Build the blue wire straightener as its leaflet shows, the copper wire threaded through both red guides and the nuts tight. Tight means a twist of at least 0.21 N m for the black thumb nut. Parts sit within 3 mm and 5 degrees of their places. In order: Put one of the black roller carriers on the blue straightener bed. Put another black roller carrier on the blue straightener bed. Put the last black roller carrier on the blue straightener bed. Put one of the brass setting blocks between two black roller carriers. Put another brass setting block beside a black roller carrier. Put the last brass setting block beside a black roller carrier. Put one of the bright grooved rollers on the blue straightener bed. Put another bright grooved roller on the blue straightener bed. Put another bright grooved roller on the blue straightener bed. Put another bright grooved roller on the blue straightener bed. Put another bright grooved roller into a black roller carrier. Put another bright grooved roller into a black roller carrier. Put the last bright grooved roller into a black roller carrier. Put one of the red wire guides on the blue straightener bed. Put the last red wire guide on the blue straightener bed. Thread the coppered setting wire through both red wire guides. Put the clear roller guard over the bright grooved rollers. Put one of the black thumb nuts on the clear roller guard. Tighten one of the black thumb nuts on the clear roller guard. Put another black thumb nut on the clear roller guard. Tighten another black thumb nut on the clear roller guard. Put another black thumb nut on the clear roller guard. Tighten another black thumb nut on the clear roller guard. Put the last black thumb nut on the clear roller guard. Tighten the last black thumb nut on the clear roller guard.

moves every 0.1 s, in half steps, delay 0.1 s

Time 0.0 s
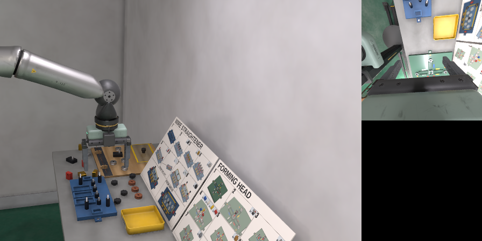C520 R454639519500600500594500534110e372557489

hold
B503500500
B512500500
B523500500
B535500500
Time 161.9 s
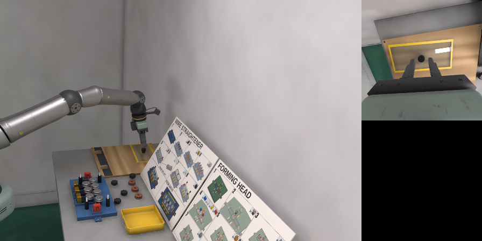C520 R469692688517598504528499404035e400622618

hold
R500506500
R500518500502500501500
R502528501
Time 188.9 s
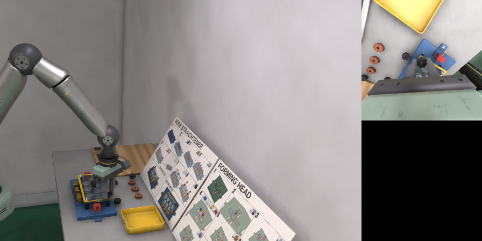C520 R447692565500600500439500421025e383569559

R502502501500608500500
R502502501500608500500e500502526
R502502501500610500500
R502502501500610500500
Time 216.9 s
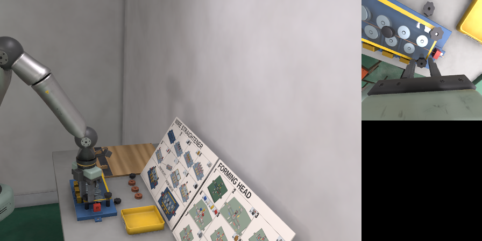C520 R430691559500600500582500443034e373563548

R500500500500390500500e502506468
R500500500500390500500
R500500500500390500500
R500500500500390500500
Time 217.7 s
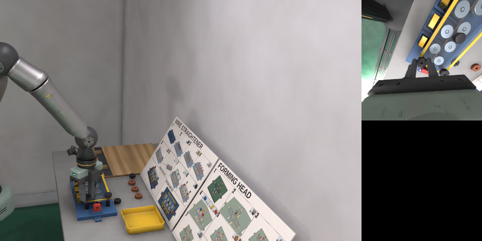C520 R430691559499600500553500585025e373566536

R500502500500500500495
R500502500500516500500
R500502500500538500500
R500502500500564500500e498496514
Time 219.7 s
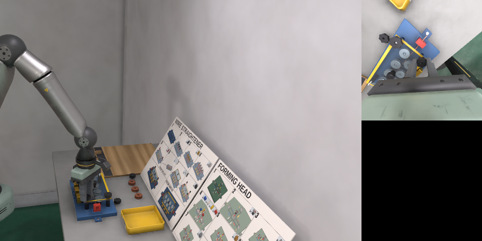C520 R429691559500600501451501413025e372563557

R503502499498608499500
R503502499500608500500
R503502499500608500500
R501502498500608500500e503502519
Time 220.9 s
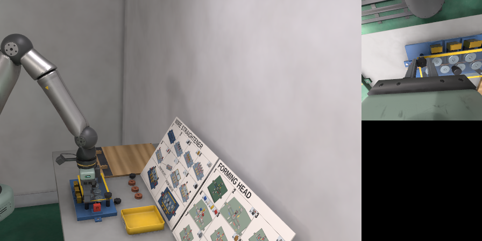C520 R430692559500600500476500597025e372564572

hold
R501502498500500500514
R501502498500500500509
hold
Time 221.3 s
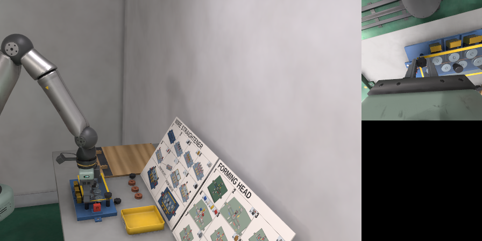C520 R430692559500600500479500598027e372564572

hold
R499500502500490500500
R500500500500448500500
R500500500500406500500
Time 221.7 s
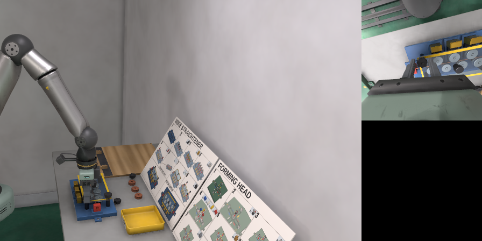C520 R430692559500600500476500597034e372564572

R500500500500390500500
R500500500500388500500
R500498500500388500500
R500498500500388500500e500496468
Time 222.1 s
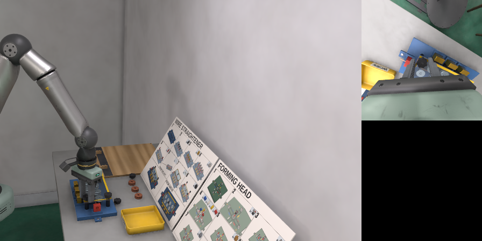C520 R430692559500600499414500552034e372564567

R500500500500388500500
R500500500502388501500
R499500502502388501500
R500500500500388500500
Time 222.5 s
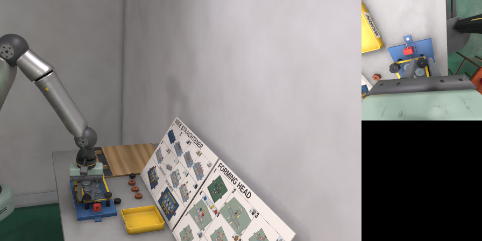C520 R430692559500600500405500468034e372563561

R500500500500388500500
R500500500500388500500
R500500500500388500500
R500500500500388500500e503502471
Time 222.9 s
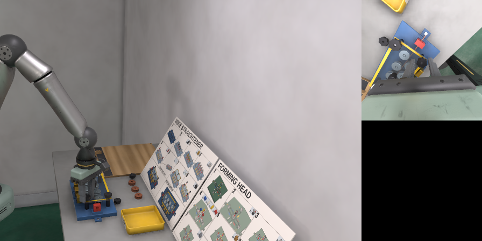C520 R430692559500600500454500411034e372563556

R500500500500388500500
R500500500500388500500
R499502502500388500500
R500500500500388500500
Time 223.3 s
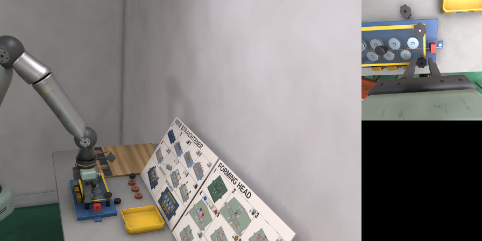C520 R430692559500600500548500412034e372563551

R499500497500390500500
R500500500500388500500
R500500500499388502500e502506468
R500500500500400500478
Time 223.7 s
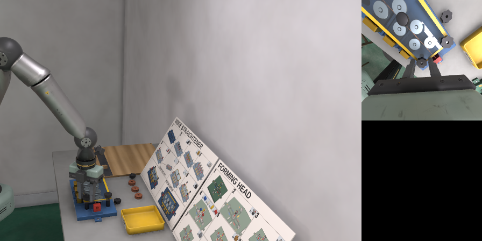C520 R429692559500600500595500469034e373564546

R501500498500442500500
R500500500500482500500
hold
R500500500500506500495
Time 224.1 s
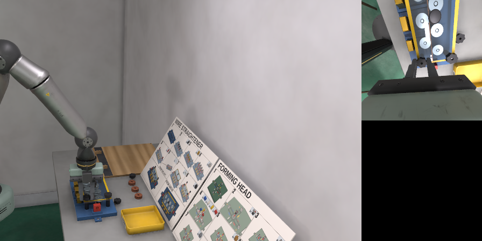C520 R429692559500600500596500527025e373565542

R500500500500526500500
R500500500500554500500
R500500500500582500500
R500500500500602500500
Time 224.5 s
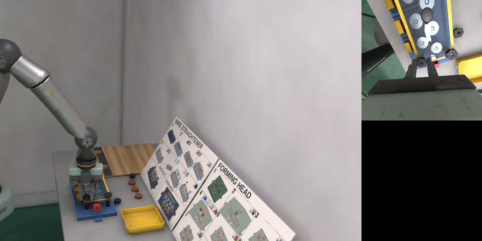C520 R429692559500600500600500506025e373564543

R502500501500610500500
R502500501500612500500
R502500501500612500500
R502500501500612500500e499498517
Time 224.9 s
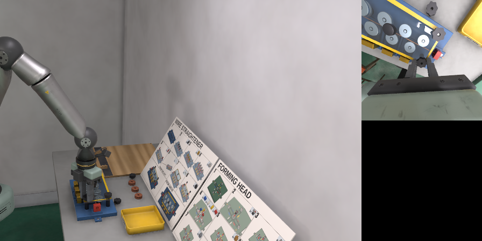C520 R429692559500600500572500431025e373563550

R502500501500612500500
R502500501500614500500
R502500501500612500500
R503500499500612500500
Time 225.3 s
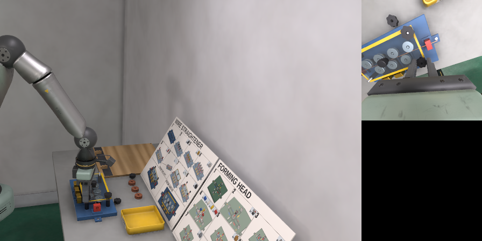C520 R429692559500600500493500400025e372563554

R503500499500612500500
R503500499500612500500
R503500499500612500500
R503500499500602500500e502502516
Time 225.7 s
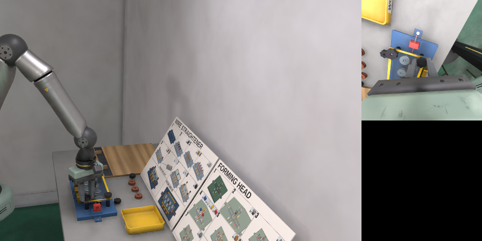C520 R429692559500600500420501440025e372563560

R503500499500560500500
hold
R501500498499502502500
hold
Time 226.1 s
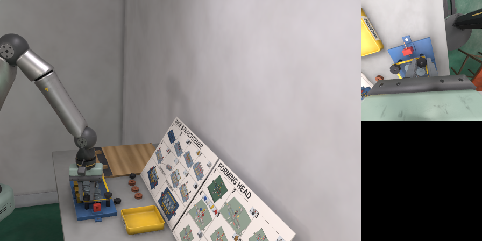C520 R429692559501600500401501484025e372563562

hold
R501500498500530500500
R501500498500560500500
R501500498500570500500
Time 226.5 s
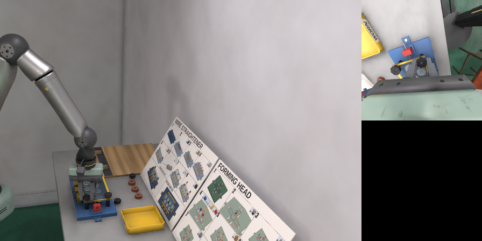C520 R429692559501600500400501495025e372563563

R501500498499572502500
R501500498499572502500
R501500498500572500500
R501500498500574500500
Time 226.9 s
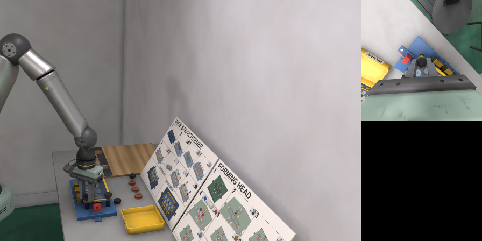C520 R429692559500600500412500547025e372563567

R501500498500570500500e500502511
R502500501500544500500
hold
hold
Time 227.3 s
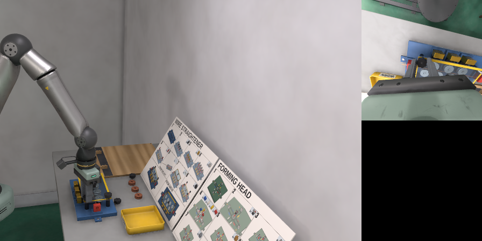C520 R429692559500600500441500581027e372564569

R501500498498502499514
R501500498498502499509
R500498500500500500500
R500482500
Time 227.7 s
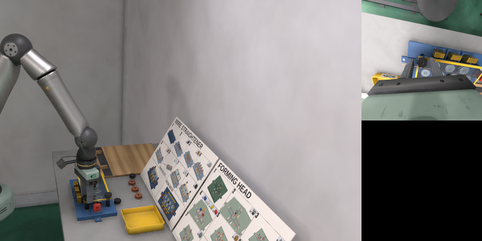C520 R430692559500600499442501582035e372564569

R501466503500494500500
R508468508500466500500
R518478514500436500500
R528488520500420500500
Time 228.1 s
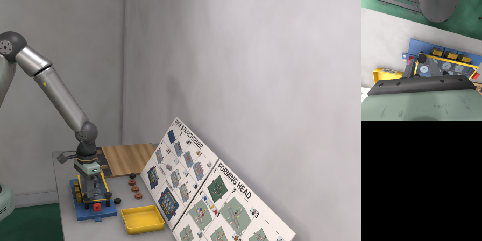C520 R430686560500600500433500574036e368562568

R533496525500414500500
R537502526500414500500
R539502527500414500500
R538500529500414500500e528512490
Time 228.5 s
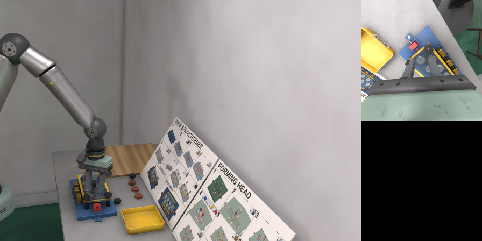C520 R437685565500600500402500519036e372564568

R538500529500412500503
R537500526502412501500
R536500528502414501500
R535502525500414500500
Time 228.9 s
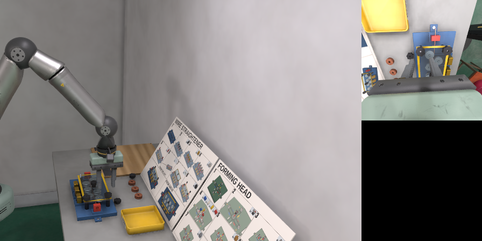C520 R446685571500600500412500453039e378566566

R531506524501414498500
R525514519501414498500
R518524514500414500500
R511534509500414500500e531518478
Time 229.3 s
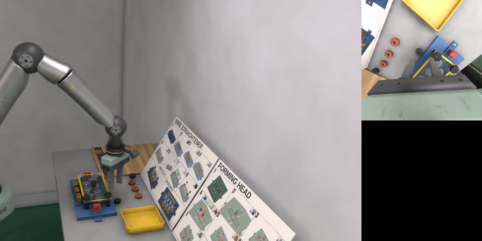C520 R453687576500600500460500408039e384570564

R505540504500414500500
R500538500500422500500
R500534500500436500500
R498520499500462500500
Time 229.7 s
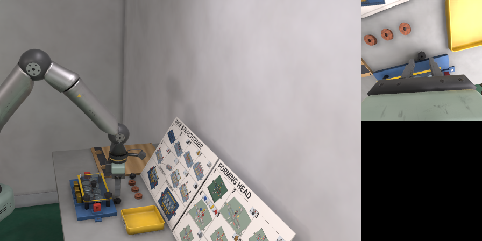C520 R454695577500600500523500403039e391574560

hold
R500500500
hold
hold
hold
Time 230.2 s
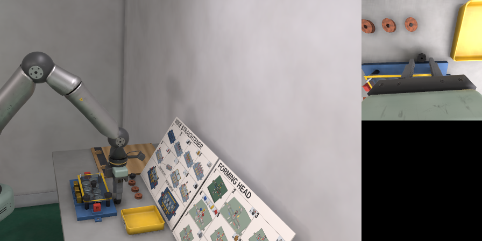C520 R454697577500600500539500408039e392575559

R500510500
R500520500
R500528500
R502528501
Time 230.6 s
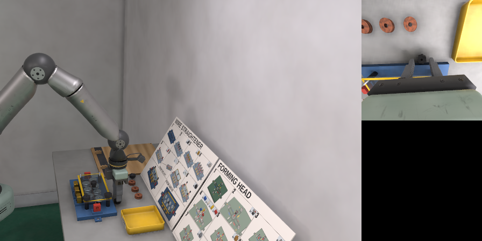C520 R454700577500600500539500408039e394576559

R502522501
R500514500
R500506500
hold
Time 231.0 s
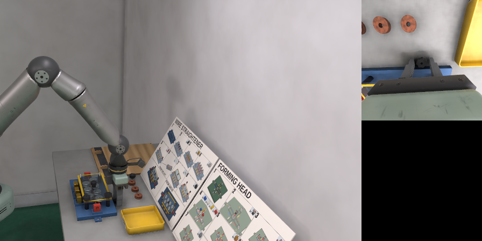C520 R454705577500600500539500408039e396578559

R500500500500500500474
hold
hold
hold
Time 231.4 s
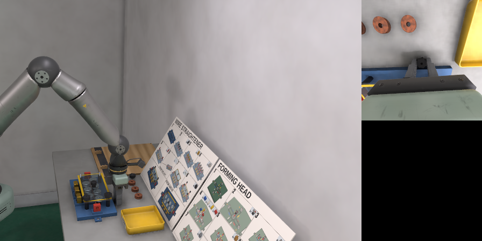C520 R454705577500600500539500408025e397579559

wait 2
R500478500500492500500
R498452504500478500500
R490430513500450500500
R481424525500424500500
